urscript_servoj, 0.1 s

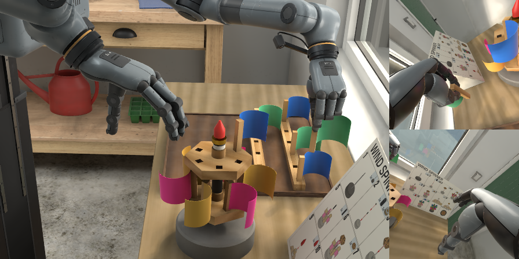R joints 53 124 -58 134 -108 30 -131, 466 -294 379, 22 1 -98, 97 6 22, 96, tips 17 -13 122, 29 106 123, 6 107 125, -18 107 121. L joints 47 34 -35 77 73 -65 -30, 679 110 235, 1 -6 -100, -50 87 -5, 0, tips 16 -35 123, 24 -56 124, 6 -45 64, -13 -42 56. Torso joints 780. Base. Camera 828 -1047 812, -31 83 -47, 93 36 2
servoj([0.9186, 2.1568, -1.0195, 2.3435, -1.8818, 0.5165, -2.2911]) # right
rq_move(0) # right
set_thumb([0.017, -0.013, 0.122]) # right
set_index([0.029, 0.106, 0.123]) # right
set_middle([0.006, 0.107, 0.125]) # right
set_ring([-0.018, 0.107, 0.121]) # right
servoj([0.8165, 0.5948, -0.6026, 1.3400, 1.2679, -1.1310, -0.5169]) # left
rq_move(255) # left
set_thumb([0.016, -0.035, 0.123]) # left
set_index([0.024, -0.056, 0.124]) # left
set_middle([0.006, -0.045, 0.064]) # left
set_ring([-0.013, -0.042, 0.056]) # left
set_torso([0.780])
set_base([0.000, 0.000, 0.0000])

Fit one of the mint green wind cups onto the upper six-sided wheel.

servoj([0.9193, 2.1595, -1.0194, 2.3463, -1.8807, 0.5155, -2.2905]) # right
set_index([0.029, 0.106, 0.124]) # right
servoj([0.8786, 0.5415, -0.6279, 1.3432, 1.2568, -1.1608, -0.4922]) # left
set_thumb([0.020, -0.051, 0.118]) # left
set_index([0.023, -0.041, 0.118]) # left
set_base([0.000, 0.000, 0.0005])
